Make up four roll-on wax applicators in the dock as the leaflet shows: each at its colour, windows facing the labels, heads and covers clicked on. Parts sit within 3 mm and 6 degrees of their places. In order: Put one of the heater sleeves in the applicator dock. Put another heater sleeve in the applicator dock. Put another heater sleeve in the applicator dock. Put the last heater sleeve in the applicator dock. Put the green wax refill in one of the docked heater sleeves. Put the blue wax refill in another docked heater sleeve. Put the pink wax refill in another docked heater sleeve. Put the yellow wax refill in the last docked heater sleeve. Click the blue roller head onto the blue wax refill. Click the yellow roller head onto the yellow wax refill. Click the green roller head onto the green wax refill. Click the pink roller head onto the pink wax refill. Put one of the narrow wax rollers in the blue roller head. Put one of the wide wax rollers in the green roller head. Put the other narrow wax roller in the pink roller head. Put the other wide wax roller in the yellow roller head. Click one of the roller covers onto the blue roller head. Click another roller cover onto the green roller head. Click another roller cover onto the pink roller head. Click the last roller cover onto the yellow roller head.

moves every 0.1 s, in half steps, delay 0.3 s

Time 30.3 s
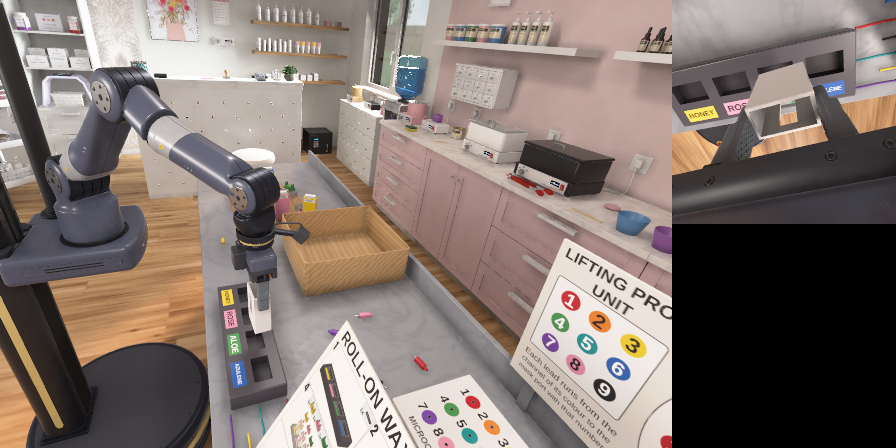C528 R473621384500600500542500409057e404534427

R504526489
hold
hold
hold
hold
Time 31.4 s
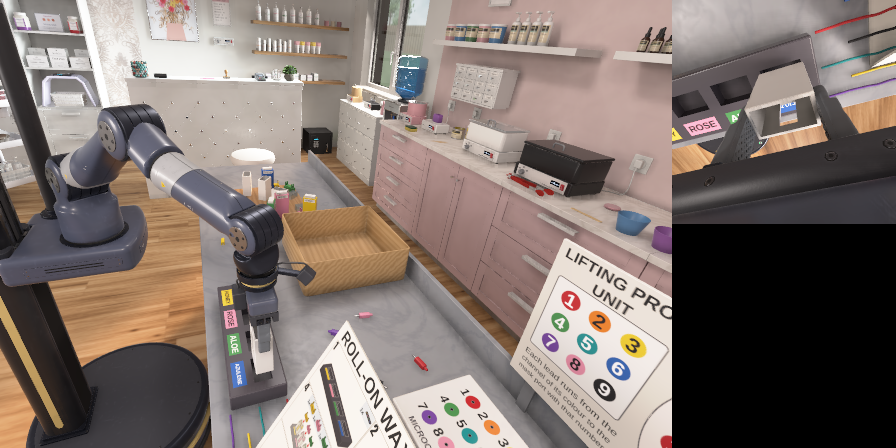C528 R477630371500600500536500407057e409549417

R496502502
R495506503
R495508503
R495508503
R496508502
R498508501
R498510501
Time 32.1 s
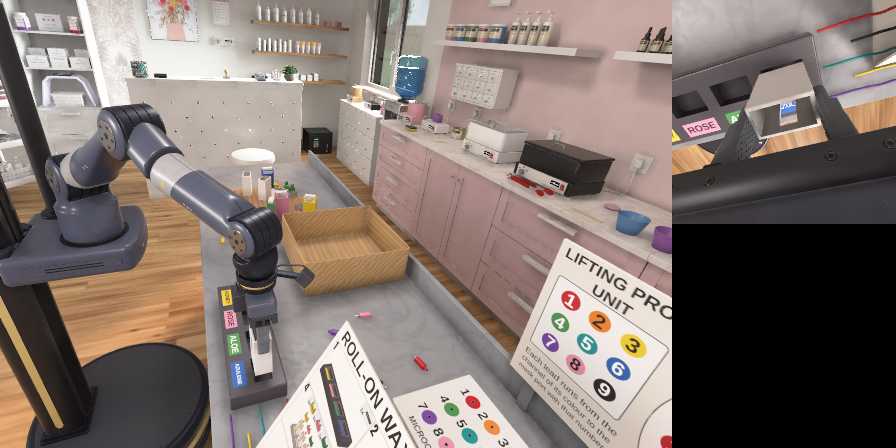C528 R476632371500600500536500407057e409549417

R498510501
R498510501
R498508501
R496508502
R496508502
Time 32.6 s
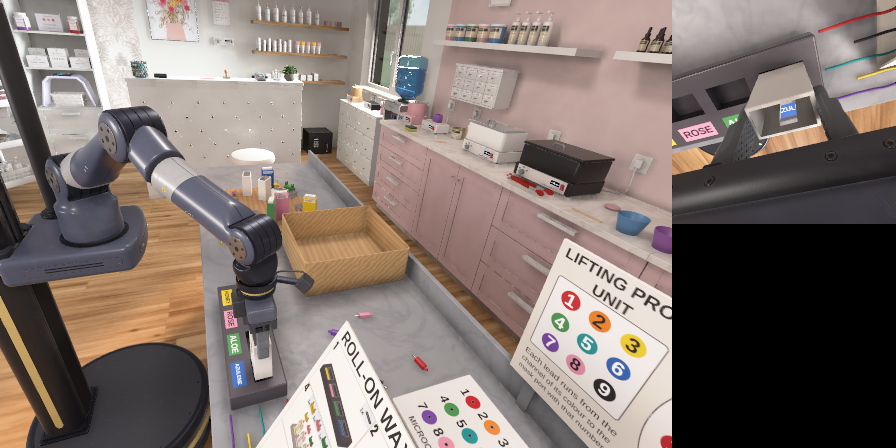C528 R476635371500600500536500407057e410550416

R498510501
R499510503
R499508503
R498508501
R498508501
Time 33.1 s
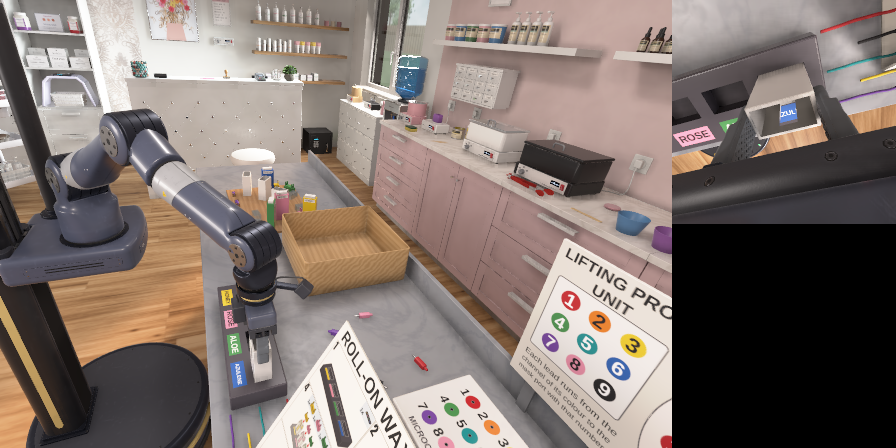C528 R476638371500600500536500407057e410551416

R498508501
R498508501
hold
hold
hold
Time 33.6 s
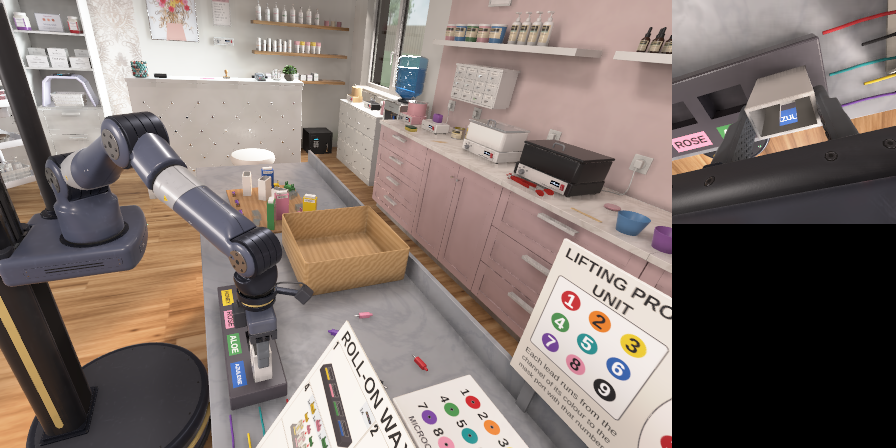C528 R476641371500600500536500407057e411553416

R498500501500500500511
hold
hold
hold
hold
R499482503
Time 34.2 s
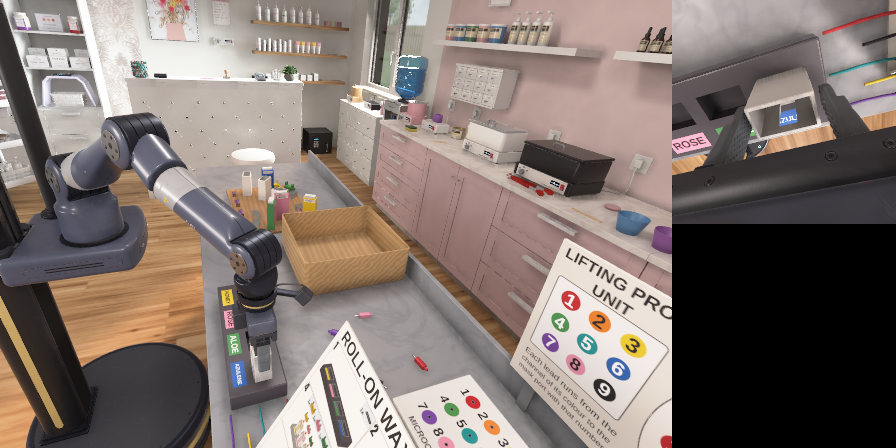C528 R476642371500600500536500407068e411553416

R499454503
R499422507500498500500
R497398517500496500504
R494390538500492500500
R492398562500490500500
R492416584500490500500
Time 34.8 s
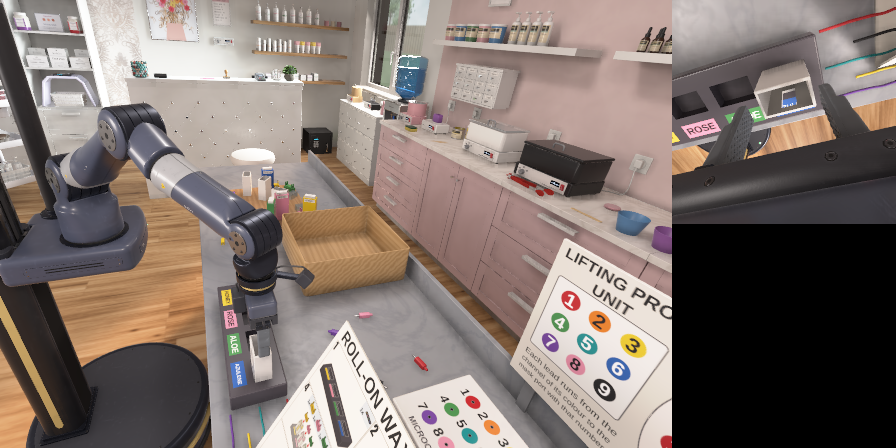C528 R476629372500600500537500407068e409549417

R491432600501490502500
R487448611501488502500
R488462617500486500500
R488474622500486500500
R487484620501486502500
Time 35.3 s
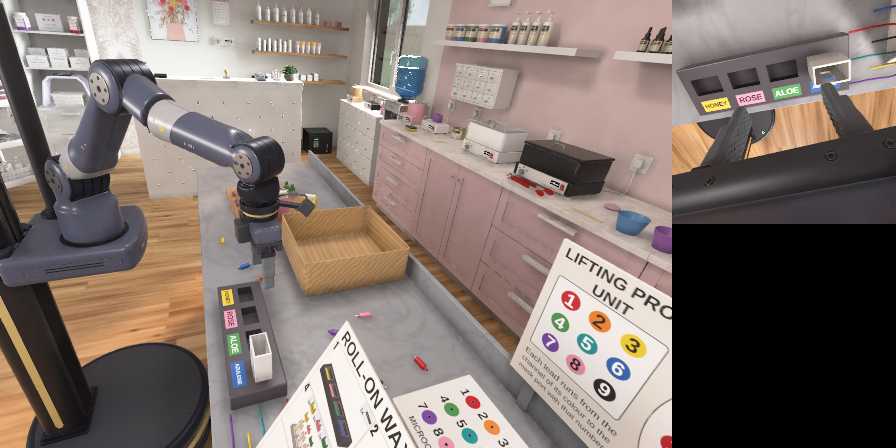C528 R474606393500600500545500411072e402531430

R487490620500486500500
R488494622502486499500
R488500622502486499500
R488504622501484502500
R487506620501484502500
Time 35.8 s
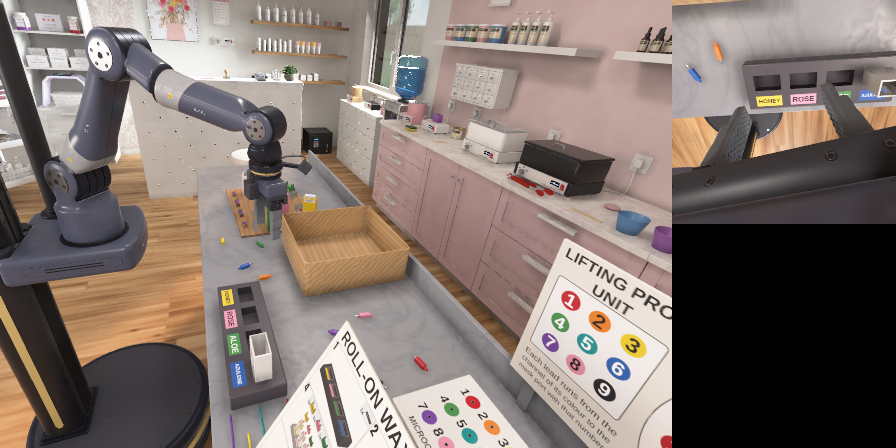C528 R471601426500600499557499418072e394518447

R487510620502484499500
R487514620502484499500
R489514619502484499500
R489516619500484500500
R487518620500484500500
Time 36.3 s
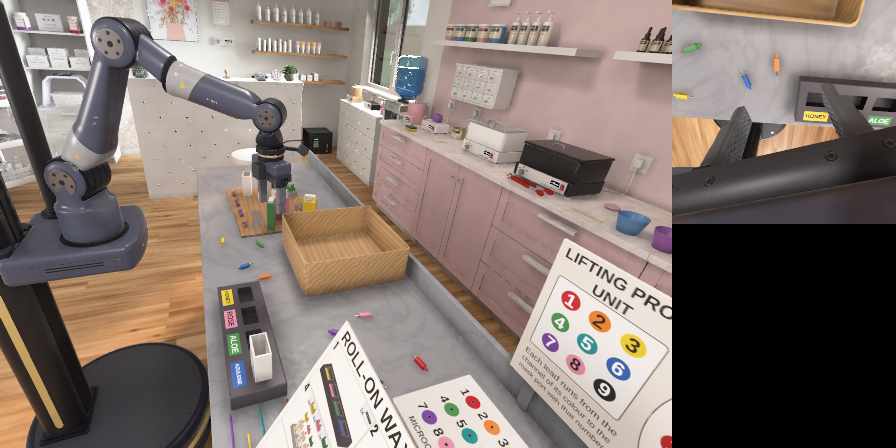C528 R467603460500600500569500427072e390514460

R487518620503484501500
R489516619503484501500
R489518619502484499500
R486520618502484499500
R487520620500486500500
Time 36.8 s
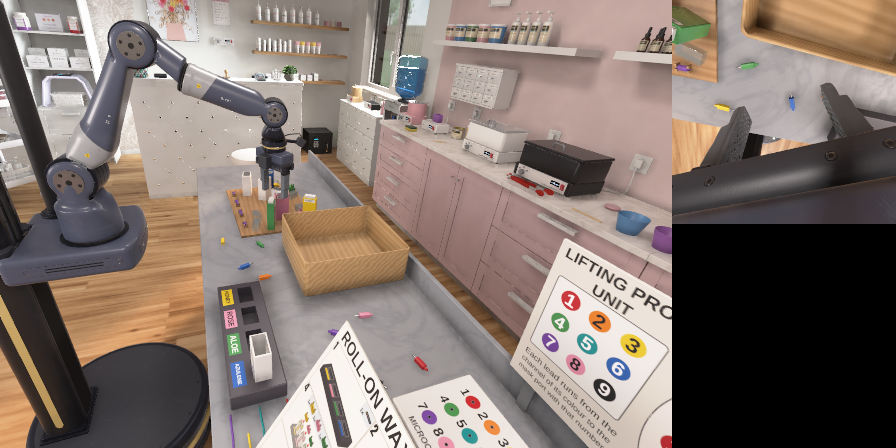C528 R464608493500600500579500439072e390515473

R488520617500486500500
R488522617502486499500
R488522617502488499500
R487524615502488499500
R488526617502488499500
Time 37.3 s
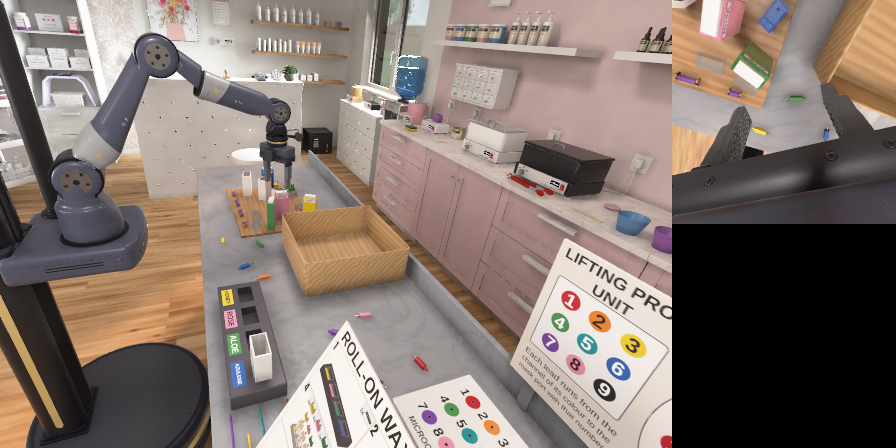C528 R461614526500600499587500451072e393520488

R487530615503490501500
R489534610501492502500
R491536587500494500500
R492538553502496499500
R495526522
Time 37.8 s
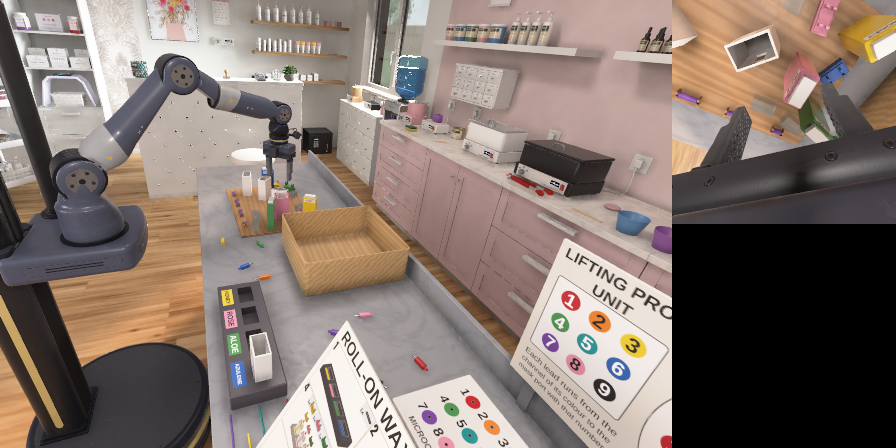C528 R458622558500600500592500460072e397532506

R498510505
hold
hold
hold
hold
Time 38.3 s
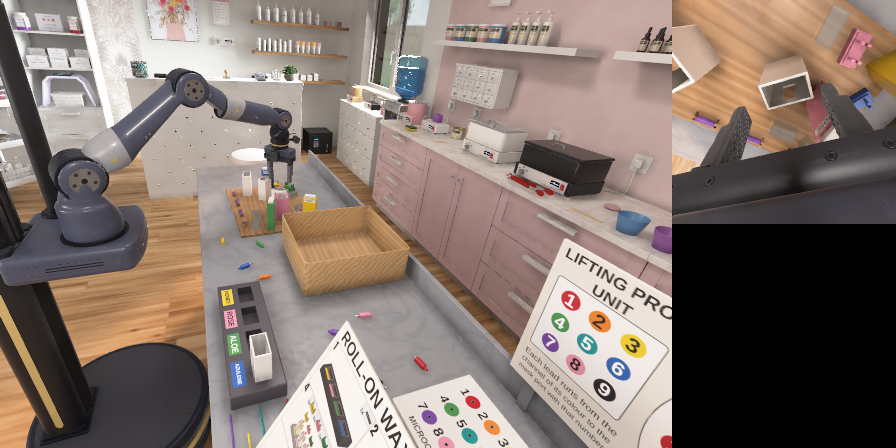C528 R457629569500600500593500462072e399542515

R499498494
R500498491
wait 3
R498516496
R498536496
R498552496
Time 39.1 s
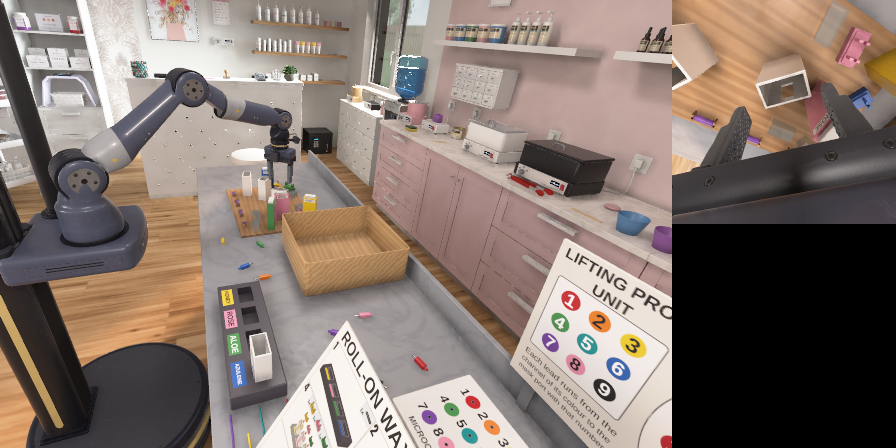C528 R457629568500600500593500462072e399542514

R496554497
R496542497
R499528498
R499512498
hold
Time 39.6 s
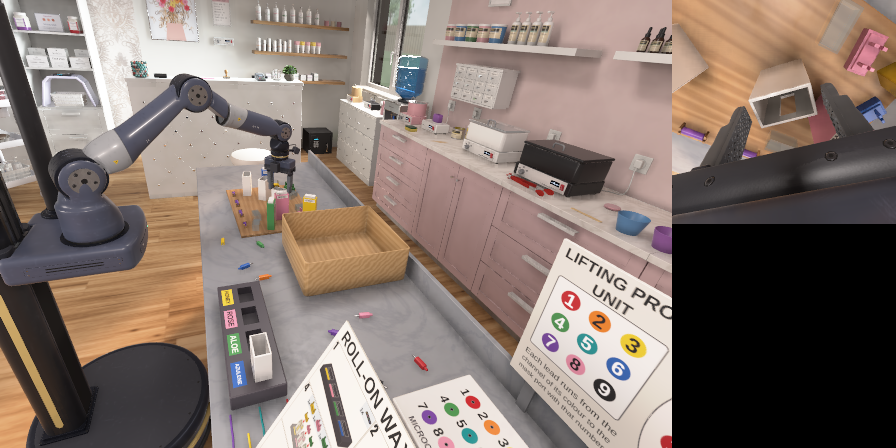C528 R457640568500600500593500462072e401546516

hold
R499498498500500500474
hold
hold
hold
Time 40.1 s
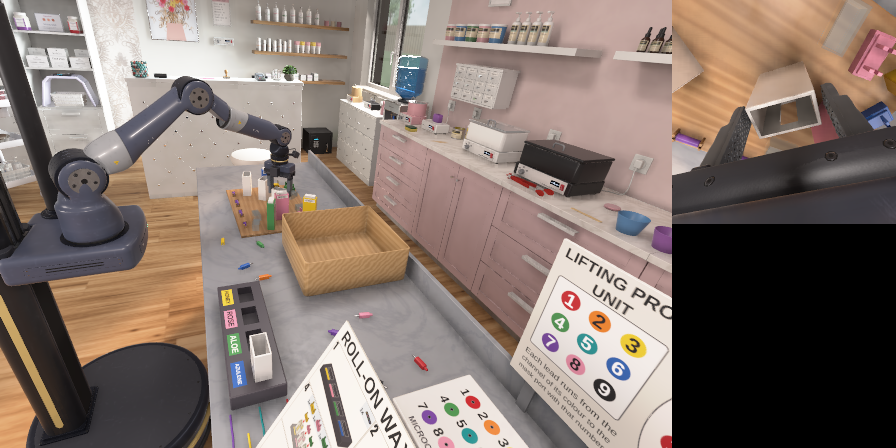C528 R457643568500600500593500462072e402547517

hold
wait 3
R499470498
R499440498
R501406497500504500500
R500388496500508500500
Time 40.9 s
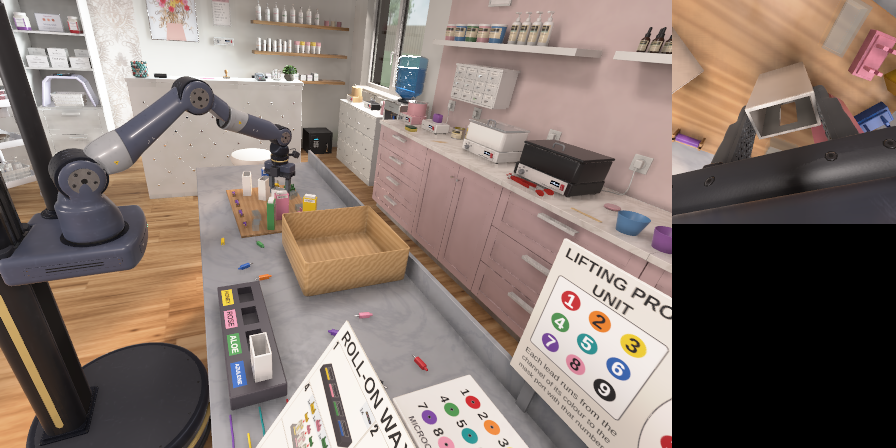C528 R457643568500600500593500462057e402548517

R499376498500510500500
R499378494500510500500
R500390469500510500500
R503404438500512500500
R505440406500512500500
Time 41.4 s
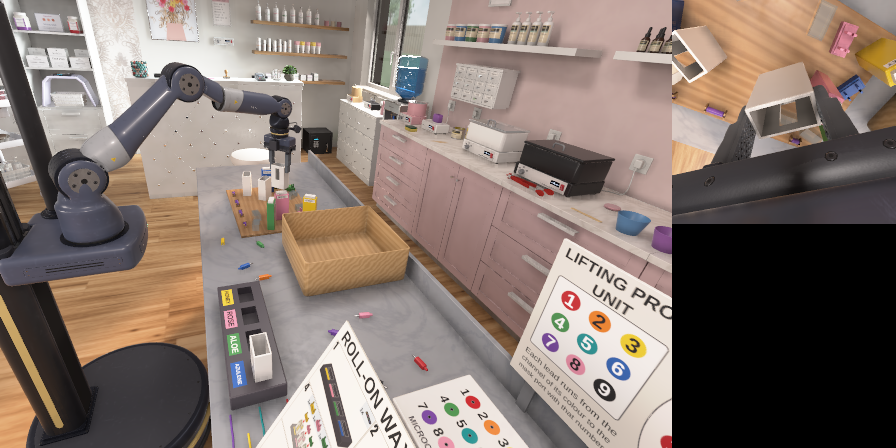C528 R457615568500600500590500457057e397538513

R506476386500512500500
R507500377500514500500
R507510377500514500500
R505516378500514500500
R507516377498516501500
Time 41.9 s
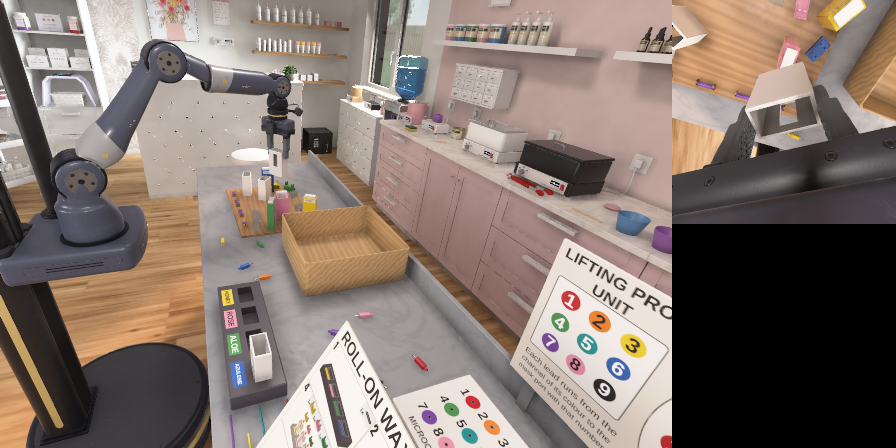C528 R458599546500600500585500447057e392525499

R507514378498516501500
R506516379500516500500
R506516379499516498500
R506514379497516499500
R506516379498516501500
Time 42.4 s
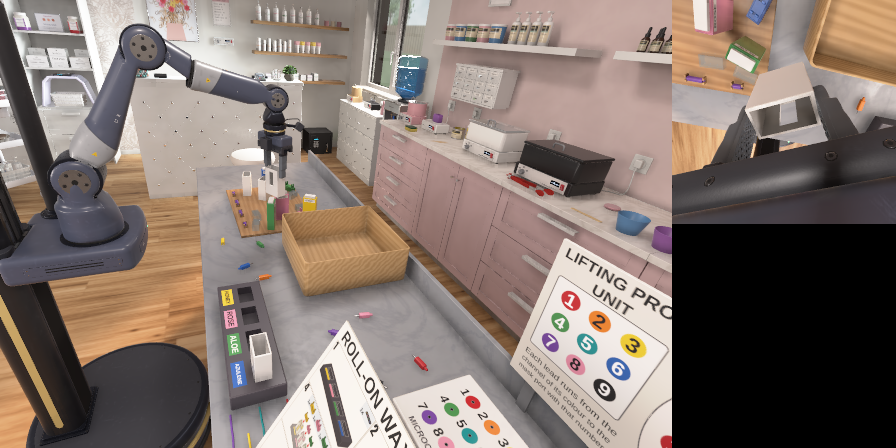C528 R461604513500600501576501435057e389516483

R506516379500516500500
R506516381500516500500
R506516379500514500500
R506516379500514500500
R506516379497516499500
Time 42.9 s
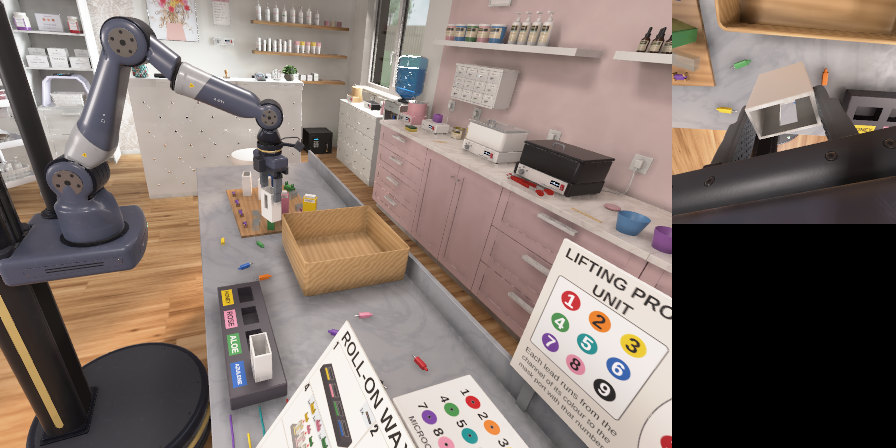C528 R463609480500600501565501424057e388513470

R507518378497516499500
R507518378500514500500
R506516381500514500500
R506516379497514499500
R505516382497512499500
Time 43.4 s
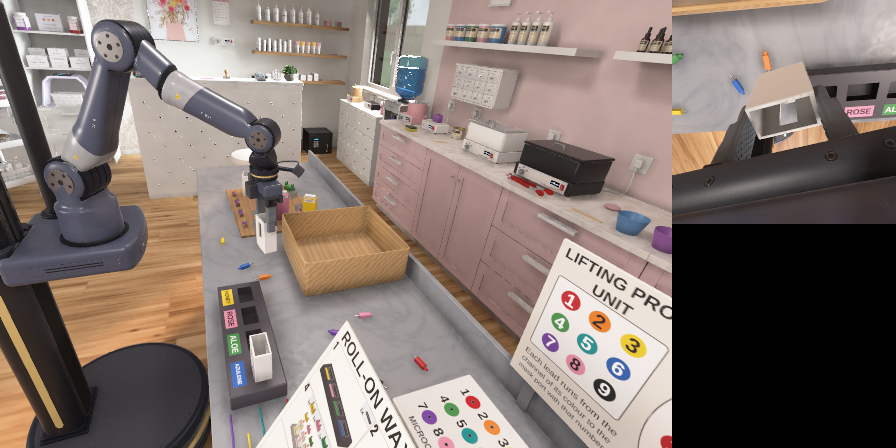C528 R465614446500600501553501415057e392515457

R506518381500512500500
R506518381500512500500
R506520381497510499500
R506528388497508499500
R504536400500508500500
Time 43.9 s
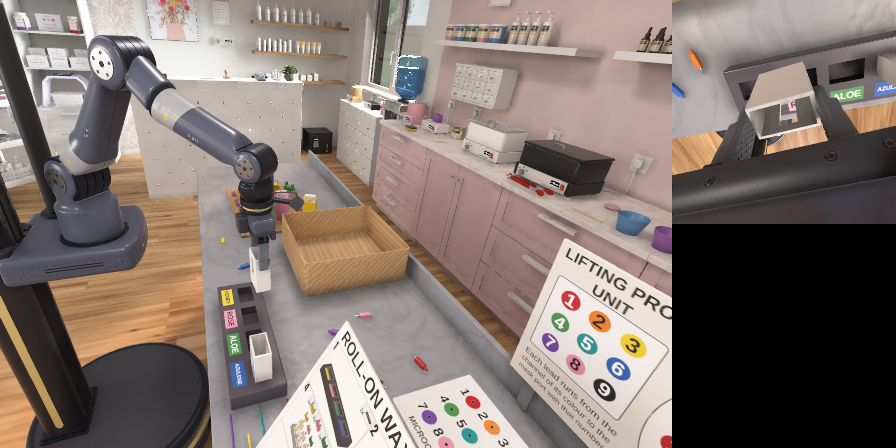C528 R468619413500600501542501409057e397522442

R502544441
R500546482499504498500
R499530503497502499500
hold
hold
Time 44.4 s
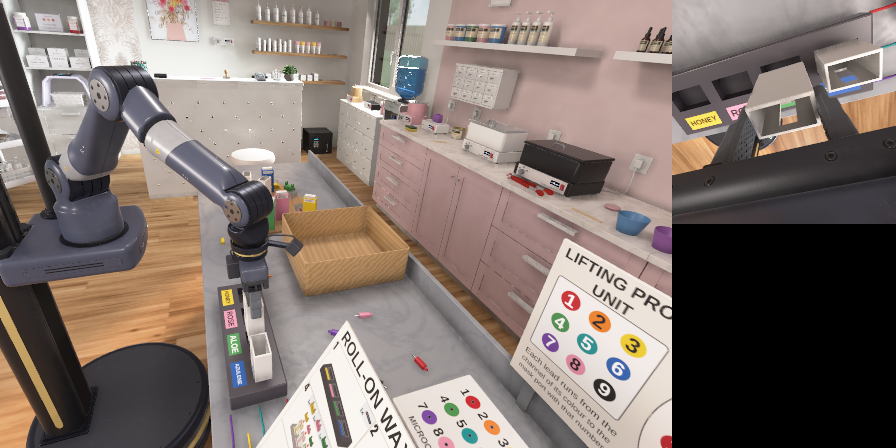C528 R469629389500600501536501407057e403533427

hold
hold
hold
R498498505
hold
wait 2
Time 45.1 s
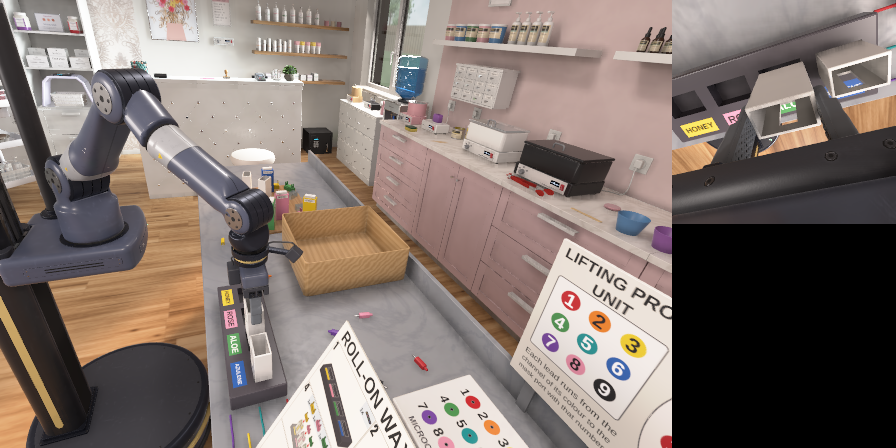C528 R469632389500600500536500407057e404535427

R498500501
R498504501
R496508502
R496510502
R498510501
R498508501
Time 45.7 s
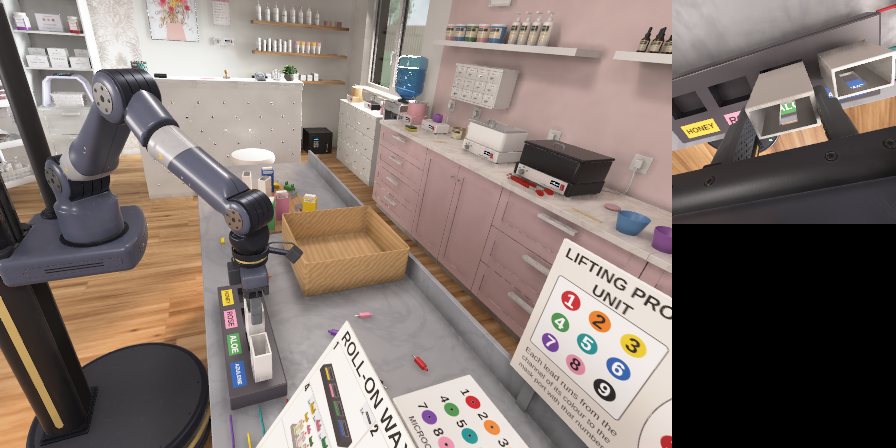C528 R469632390500600500536500407057e405535427

R498508501
R498510501
R498510501
R498510501
R498508501
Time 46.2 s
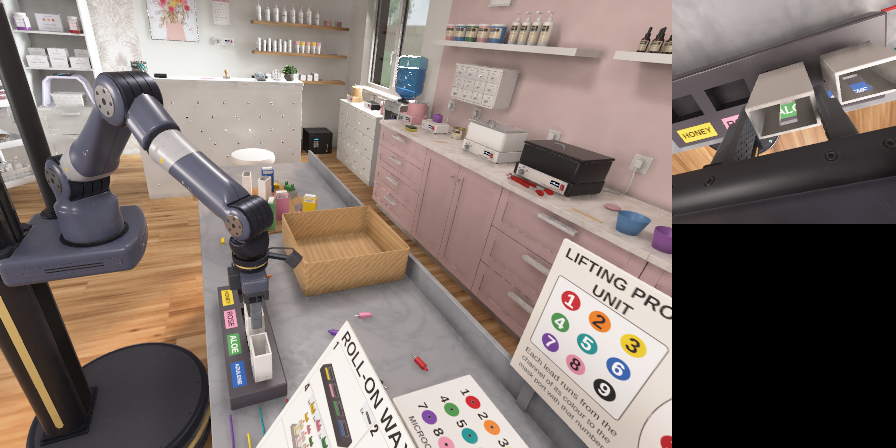C528 R469636390500600500536500407057e405536427

R498508501
R498508501
R498510501
R498510501
R498510501
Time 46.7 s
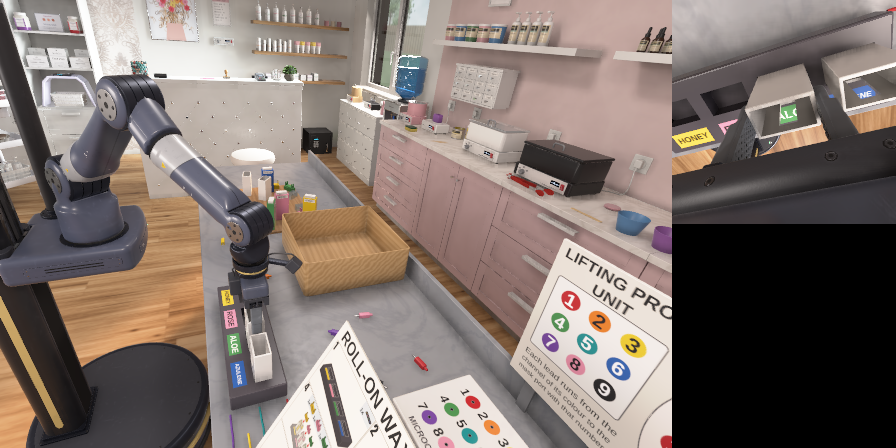C528 R469639390500600500536500407057e406537426

R498506501
hold
hold
R498500501500500500511
hold
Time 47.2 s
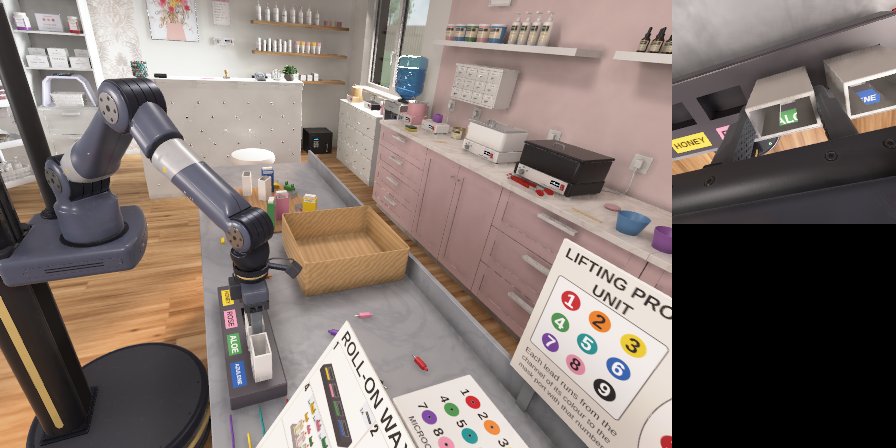C528 R469641390500600500536500407057e407539426

hold
hold
R498482501
R498456501
R497424508500502500500
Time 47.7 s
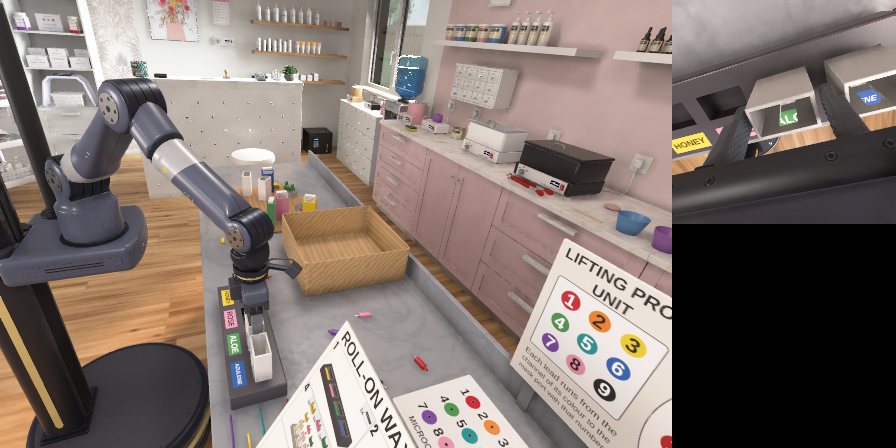C528 R469641390500600500536500407068e407539425

R496398520500504500500
R493390541500506500504
R489396568500508500500
R486414589500508500500
R485432605501508502500
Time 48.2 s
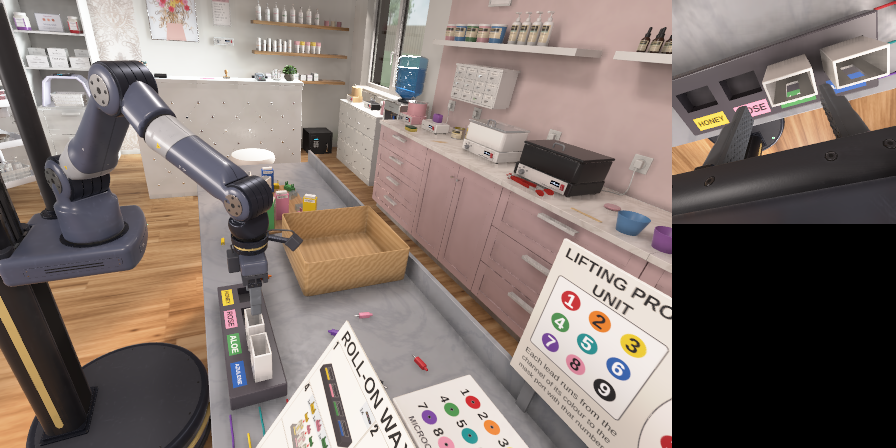C528 R469623393500600500534500406068e403532429

R481450616501508502500
R481464621500508500500
R479476621500510500500
R480486623503510501500
R481492625503510501500
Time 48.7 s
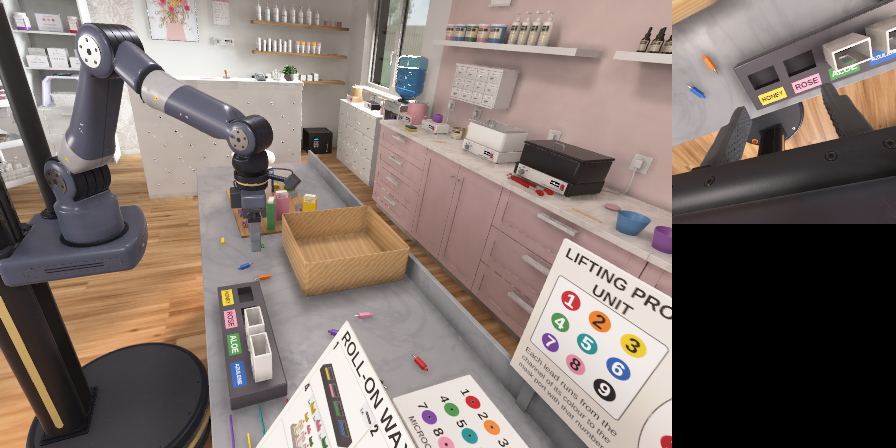C528 R464604420500600499526500404072e391517444

R481496625500512500500
R481500625500512500500
R479504626503512501500
R480508623503512501500
R480512623502512499500
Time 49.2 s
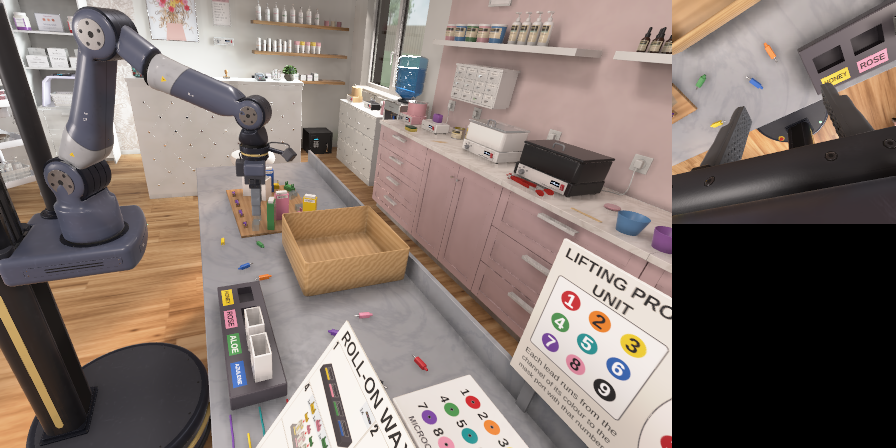C528 R459601454500600499516499401072e383510459

R481514625502512499500
R480516623502512499500
R481518625500512500500
R480518623501512502500
R482518622503510501500
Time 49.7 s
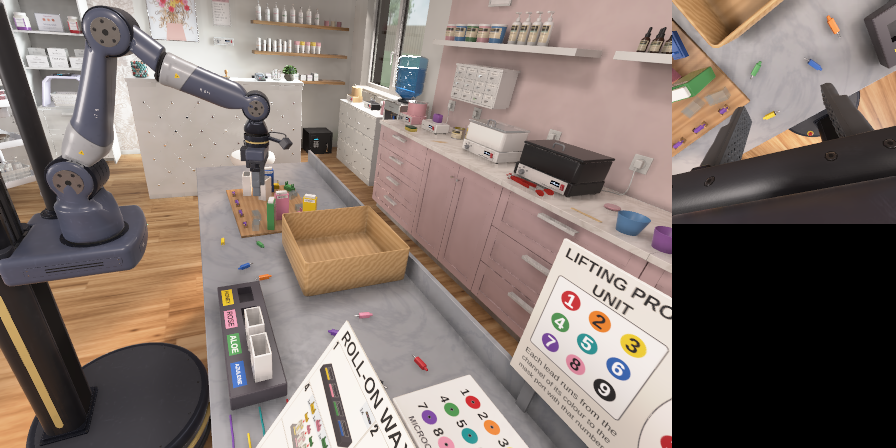C528 R453604488500600500505500400072e380509470

R481518621502510499500
R480520623502512499500
R480520623502512499500
R481520621502510499500
R481520621502510499500
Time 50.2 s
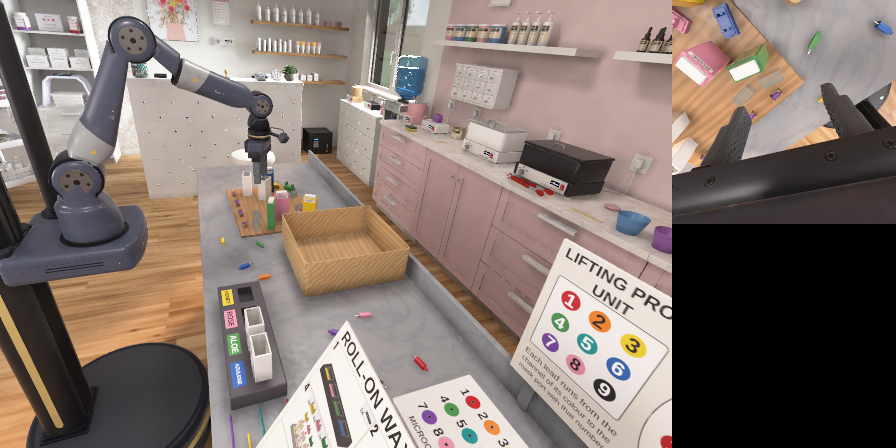C528 R448609522500600499494499400072e382513484

R481522621503510501500
R481522621503508501500
R481524621502508499500
R482526618500508500500
R481530616500508500500
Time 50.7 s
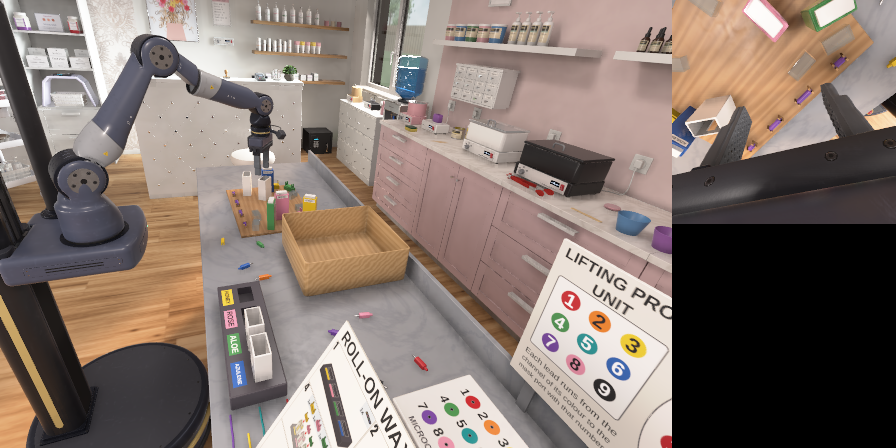C528 R442615556500600500483500401072e386522501

R481534616502506499500
R484536595502504499500
R491538558
R497530526503502501500
R499512507
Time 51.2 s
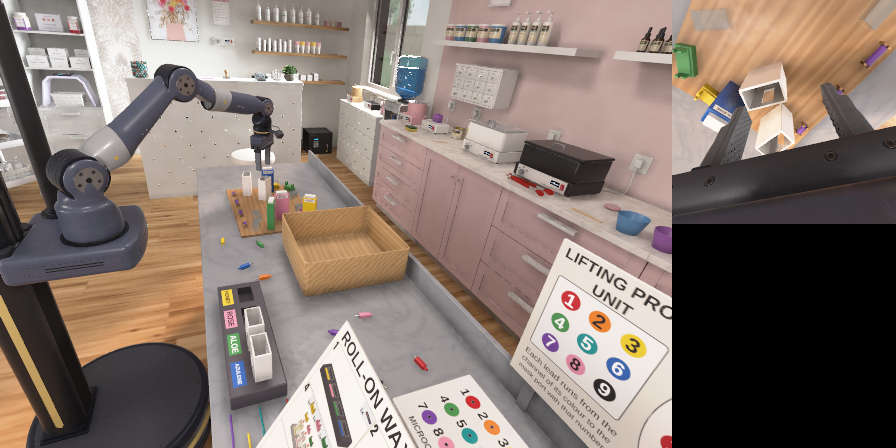C528 R437624589500600499477499403072e389541522

R500500500502500499500
hold
hold
hold
hold
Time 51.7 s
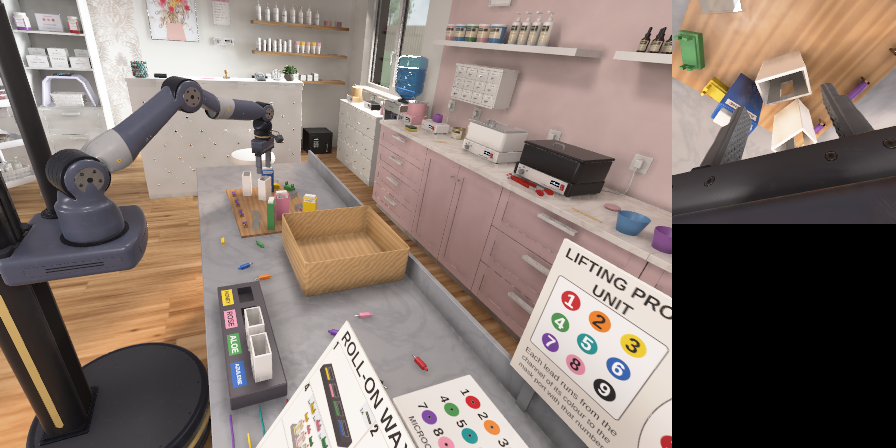C528 R436629595500600500476500403072e390549528

R499496494
hold
R500498496
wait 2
R501516497500500500494
R503536496
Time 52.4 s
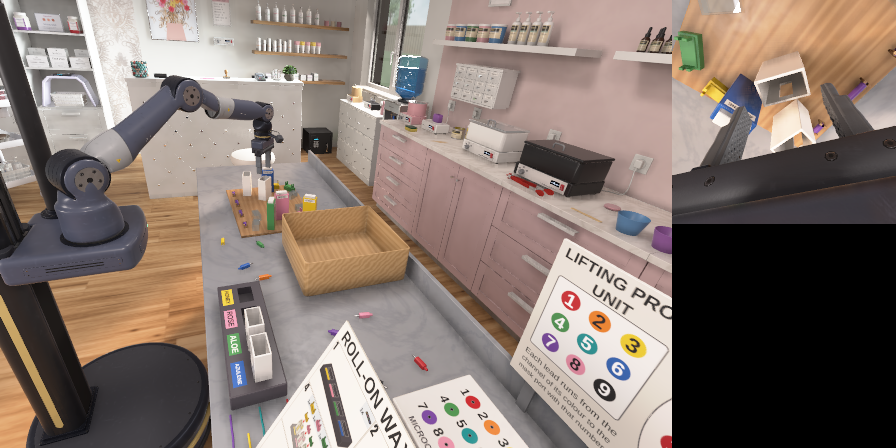C528 R436629595500600500476500403072e390549528

R501550497
R498554496
R498542496
R498528496
R499512498
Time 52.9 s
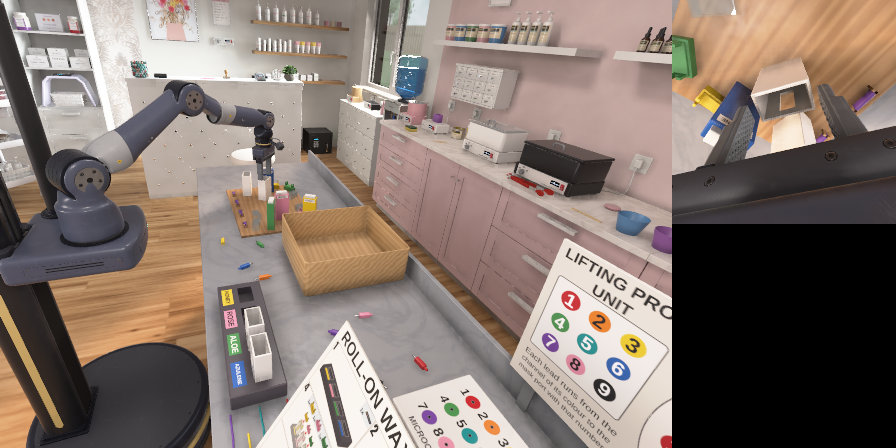C528 R437638595500600500476500403066e391552529

hold
hold
R498496496502500499480
hold
hold
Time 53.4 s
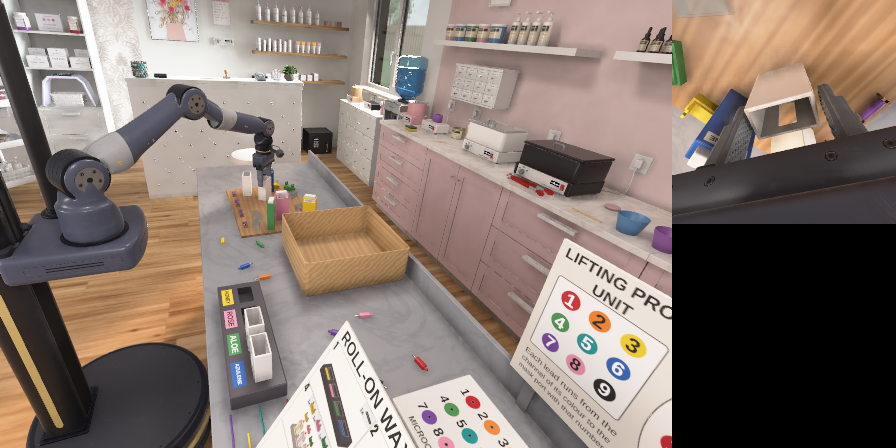C528 R437643595500600500476500403066e391555530

hold
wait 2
R499474489
R498450477
R493446441500496500500
R488456403498494501500
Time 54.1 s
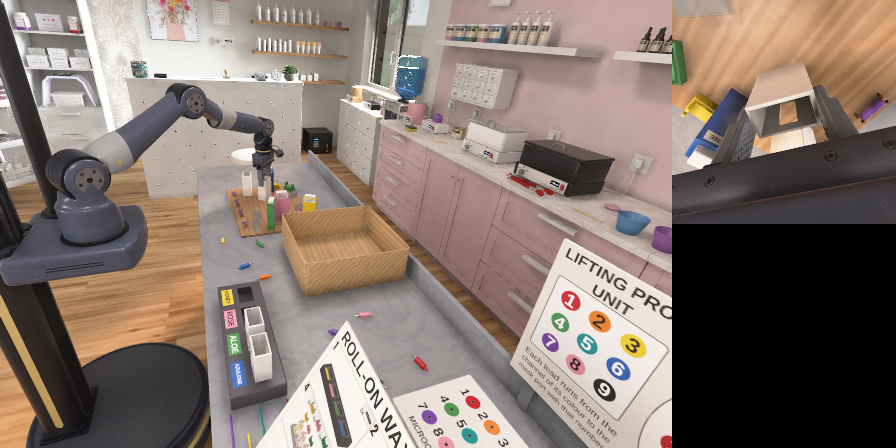C528 R437643595500600500476500403057e391554530

R488464384500492500500
R485474378500490500500
R485482378498490501500
R486486376498490501500
R487490377500490500500
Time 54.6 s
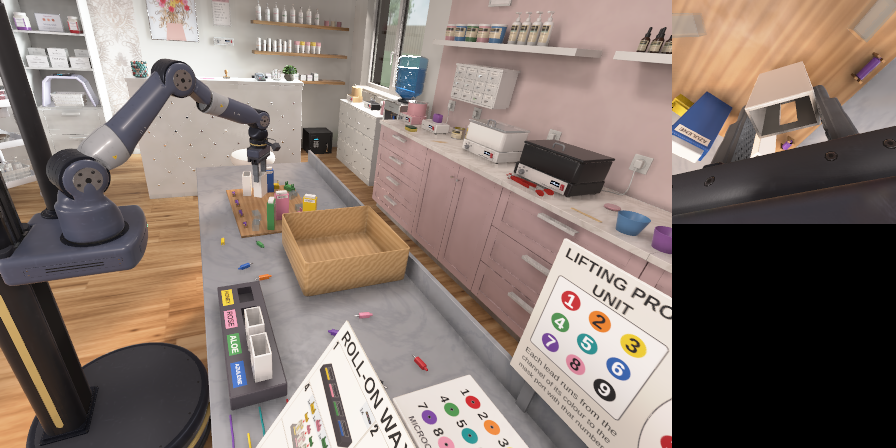C528 R435632576500600501480501402057e388534517

R487490377500490500500
R489490376498488501500
R493492377498486501500
R498492377500486500500
R502492377499488498500
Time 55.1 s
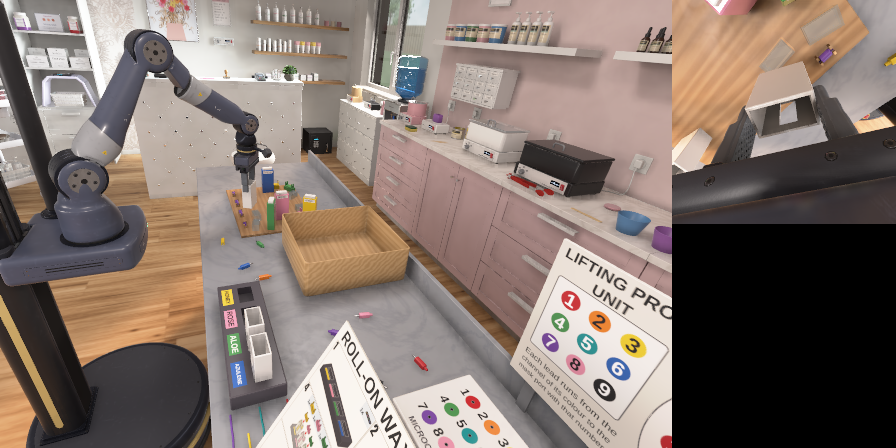C528 R432629542500600501490501401057e383518498

R507492377497488499500
R510492379498486501500
R514492378498486501500
R519494379497486499500
R524494377499486498500
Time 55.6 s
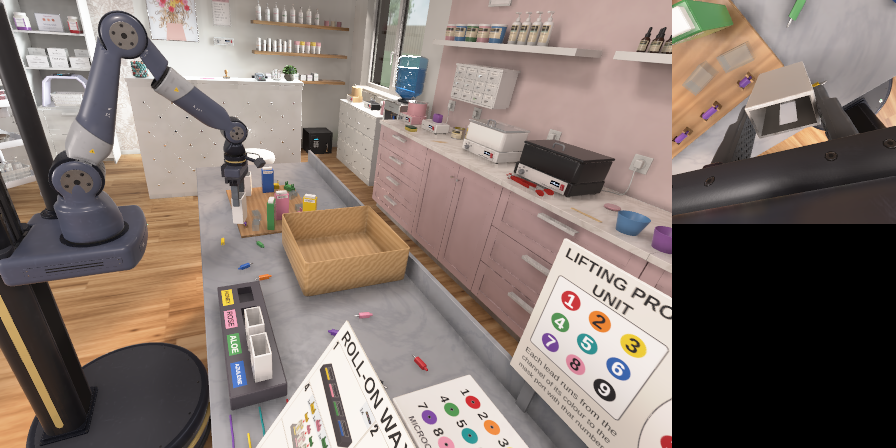C528 R431627509500600501502501400057e378510481

R528492380500488500500
R533492381498488501500
R538494381497486499500
R540494382497488499500
R543494383498488501500
